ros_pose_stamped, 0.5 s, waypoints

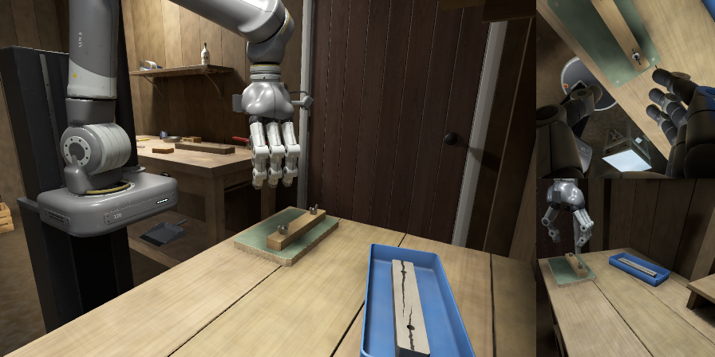R 478 112 173, 1 0 -100, 76 -65 1, 69, tips 0 -47 175, 30 45 178, 0 45 178, -30 45 178. Camera 796 -390 310, -51 82 -25, 85 53 1
pose: {position: {x: 0.4785, y: 0.1120, z: 0.1734}, orientation: {x: 0.908, y: 0.419, z: 0.002, w: 0.003}}
gripper: {position: 0.0691}
thumb: {thumb_x: 0.0000, thumb_y: -0.0471, thumb_z: 0.1754}
index: {index_x: 0.0303, index_y: 0.0452, index_z: 0.1779}
middle: {middle_x: 0.0000, middle_y: 0.0453, middle_z: 0.1781}
ring: {ring_x: -0.0303, ring_y: 0.0454, ring_z: 0.1779}

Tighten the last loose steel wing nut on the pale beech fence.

finished: true
